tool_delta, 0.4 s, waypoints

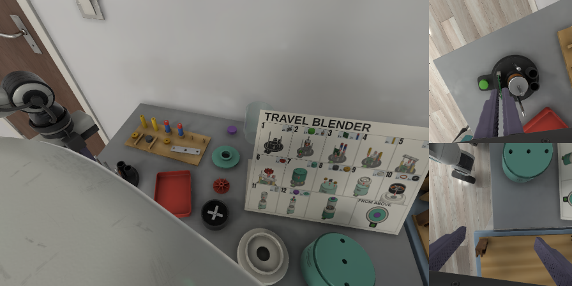R 435 394 -22, 0 100 0, 43 0 90, 128. L -334 479 312, 0 100 -1, 51 0 86, 8. Base. Head 36 49. Camera 1358, 0 76 66, 100 0 0

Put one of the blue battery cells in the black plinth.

R500500500 L492540463501500509505 B500500500
